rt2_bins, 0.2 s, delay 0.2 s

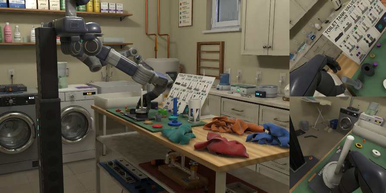R 444 -80 70, -40 -8 -91, -21 98 0, 60, tips 15 -4 124, 15 98 126, 6 44 74, -10 39 65, -21 39 59. L 682 277 215, 0 0 -100, -94 35 0, 40, tips 15 -20 124, 23 -74 125, 6 -74 125, -10 -40 66, -21 -39 59. Base. Camera -468 -1840 451, 46 87 -15, 88 -47 0

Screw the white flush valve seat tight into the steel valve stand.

0 127 129 128 129 129 209 96 128 128 128 128 128 128 128 128 128 128 128 128 128 128 128 128 128 128 128 128 128 150 128 128 128 128 128 128 128 128 128 128 128 128 128 128 128 128 128 128
